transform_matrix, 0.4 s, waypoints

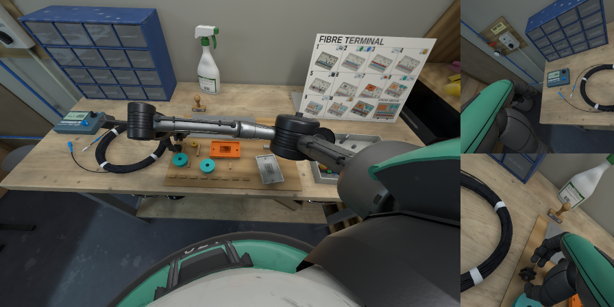R 464 48 951, -1 1 -100, 92 -38 -1, 33, tips 15 22 125, 23 70 125, 6 71 125, -10 40 66, -22 39 59. L 361 378 1302, 0 -1 -100, -99 -16 0, 96, tips 15 12 123, 21 -106 124, 4 -106 125, -13 -107 122, -28 -104 102. Base. Head -18 52. Camera 94 -23 1364, 54 -19 -82, -30 -95 2
right matrix: 0.382 0.924 -0.005 0.464 0.924 -0.382 0.005 0.048 0.003 -0.007 -1.000 0.951; gripper: 0.033; thumb: 0.015 0.022 0.125; index: 0.023 0.070 0.125; middle: 0.006 0.071 0.125; ring: -0.010 0.040 0.066; little: -0.022 0.039 0.059
left matrix: 0.164 -0.986 0.002 0.361 -0.986 -0.164 -0.006 0.378 0.006 -0.001 -1.000 1.302; gripper: 0.096; thumb: 0.015 0.012 0.123; index: 0.021 -0.106 0.124; middle: 0.004 -0.106 0.125; ring: -0.013 -0.107 0.122; little: -0.028 -0.104 0.102
base: 0.000 0.000 0.000
head: -0.307 0.906

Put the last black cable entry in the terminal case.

right matrix: 0.389 0.921 -0.005 0.465 0.921 -0.389 0.005 0.049 0.003 -0.007 -1.000 0.929; little: -0.021 0.039 0.059
left matrix: 0.164 -0.986 0.001 0.361 -0.986 -0.164 -0.006 0.378 0.006 0.000 -1.000 1.301
